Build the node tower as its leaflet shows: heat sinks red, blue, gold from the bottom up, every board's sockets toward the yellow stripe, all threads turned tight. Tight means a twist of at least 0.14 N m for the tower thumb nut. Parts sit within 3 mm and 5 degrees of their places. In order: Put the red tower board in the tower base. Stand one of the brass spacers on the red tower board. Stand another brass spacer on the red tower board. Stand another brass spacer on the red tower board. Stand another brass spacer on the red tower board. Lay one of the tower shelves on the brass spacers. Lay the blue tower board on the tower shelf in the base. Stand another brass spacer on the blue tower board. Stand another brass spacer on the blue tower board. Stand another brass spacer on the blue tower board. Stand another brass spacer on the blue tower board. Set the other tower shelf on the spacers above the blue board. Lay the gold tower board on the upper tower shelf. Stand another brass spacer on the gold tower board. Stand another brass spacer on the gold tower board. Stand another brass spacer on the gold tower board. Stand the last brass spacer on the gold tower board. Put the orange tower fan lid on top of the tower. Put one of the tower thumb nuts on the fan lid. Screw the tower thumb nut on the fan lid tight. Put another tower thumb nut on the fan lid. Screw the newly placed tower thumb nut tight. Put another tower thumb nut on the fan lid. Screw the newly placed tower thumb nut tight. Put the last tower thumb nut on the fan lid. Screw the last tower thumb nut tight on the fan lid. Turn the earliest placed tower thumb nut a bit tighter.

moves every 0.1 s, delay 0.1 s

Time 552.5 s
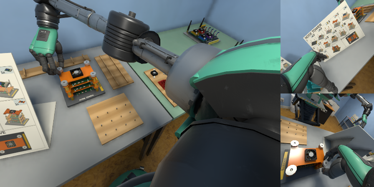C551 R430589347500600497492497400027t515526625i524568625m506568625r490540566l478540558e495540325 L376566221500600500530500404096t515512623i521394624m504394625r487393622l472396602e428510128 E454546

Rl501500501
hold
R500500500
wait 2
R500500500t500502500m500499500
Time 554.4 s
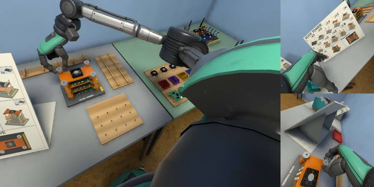C551 R431590347499600499404499472014t514533624i523564625m506561625r490540560l479541554e533550338 L376566221501600500530500404096t515512623i521394624m504394625r487393622l472396602e428510128 E454546

R499499498501549501500t503508498l500500498
R498499498501547501500m500497499e500507498
R498498498500543501500r499501499l500501499
R498498499500531500500t503509498l500501499
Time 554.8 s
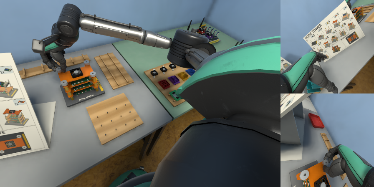C551 R431590346498600500408499540015t514532624i523563625m506561624r490541557l479541552e539552338 L376566221500600500530500404096t515512623i521394624m504394625r487393622l472396602e428510128 E454546

R498498500501514500500i500497499r500501499
Rt503508498i500498499r500501499
Rm500498499r500502499
Rt503507498i500499500r500501500
R499498500500490499500t502503499i500499500m500499500
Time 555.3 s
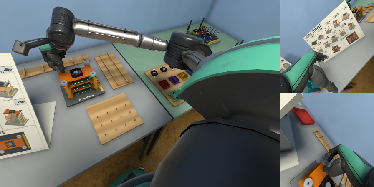C551 R431590346498600501418498557015t514532624i524562625m506561625r490542556l478542551e536553338 L376566221500600500530500404096t515512623i521394624m504394625r487393622l472396602e428510128 E454546

R500497500500475499500t500499500i500499500m500499500r500499500
R500496500500461500500i500501500m500501500
R500495500500454500500t499498500i500502500m500502500
R501495501500451500500t499498500i500503500m500502499
